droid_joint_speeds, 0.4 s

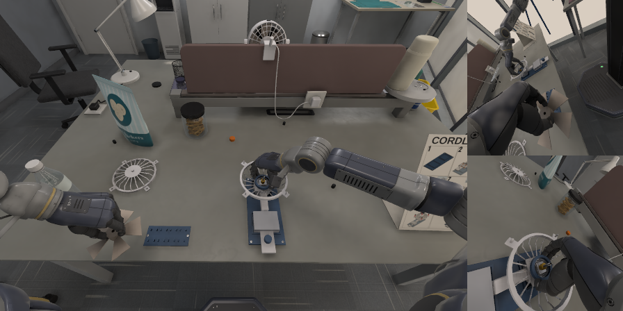R joints 47 74 -100 97 65 -46 12, 502 -101 62, 0 0 -100, 73 69 0, 48, tips 14 15 124, 24 79 126, 7 78 125, -11 43 56, -22 42 51. L joints 99 58 -74 117 101 -101 -60, 289 285 152, 0 0 -100, -17 98 0, 12, tips 16 -28 124, 15 -66 126, 6 -44 67, -10 -42 59, -22 -41 54. Torso joints 513. Base. Head 0 48. Camera 111 0 622, 67 0 -74, 0 -100 0

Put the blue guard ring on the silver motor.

[-0.34, -0.38, 0.18, 0.23, -1.35, -1.17, 2.17, 0.65, 0.003, -0.003, 0.000, 0.000, 0.000, 0.000, 0.000, 0.002, 0.001, 0.000, 0.000, 0.000, 0.000, 0.000, 0.000, 0.01, -0.01, -0.01, 0.00, -0.01, 0.00, -0.01, 1.00, 0.000, 0.000, 0.000, 0.000, 0.000, 0.000, 0.000, 0.000, 0.000, 0.000, 0.000, 0.000, 0.000, 0.000, 0.000, 0.003, 0.000, 0.000, 0.000, 0.00, 0.00]
